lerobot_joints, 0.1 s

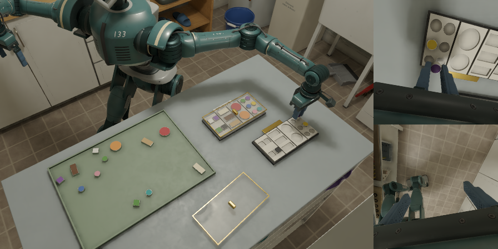R joints 52 83 -24 125 -77 115 -137, 310 -367 170, 0 0 -100, 0 -100 0, 110. L joints 90 134 -89 68 90 -92 -4, -46 747 62, 0 0 -100, 88 -47 0, 21. Torso joints 338. Base. Camera 812 702 958, -54 -28 -79, -47 88 0
{"right_j1.pos": 51.6, "right_j2.pos": 82.8, "right_j3.pos": -24.4, "right_j4.pos": 125.2, "right_j5.pos": -77.2, "right_j6.pos": 114.8, "right_j7.pos": -137.4, "right_grip.pos": 100, "left_j1.pos": 90.0, "left_j2.pos": 133.8, "left_j3.pos": -88.6, "left_j4.pos": 68.0, "left_j5.pos": 89.5, "left_j6.pos": -91.6, "left_j7.pos": -4.0, "left_grip.pos": 19, "t1.pos": 337.8, "forward.pos": 0.0, "left.pos": 0.0, "turn_left.pos": 0.0}

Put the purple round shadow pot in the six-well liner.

{"right_j1.pos": 51.6, "right_j2.pos": 82.8, "right_j3.pos": -24.5, "right_j4.pos": 125.2, "right_j5.pos": -77.2, "right_j6.pos": 114.8, "right_j7.pos": -137.4, "right_grip.pos": 100, "left_j1.pos": 91.1, "left_j2.pos": 133.2, "left_j3.pos": -90.4, "left_j4.pos": 64.5, "left_j5.pos": 88.9, "left_j6.pos": -90.1, "left_j7.pos": -7.0, "left_grip.pos": 12, "t1.pos": 337.8, "forward.pos": -0.1, "left.pos": 0.0, "turn_left.pos": 0.0}
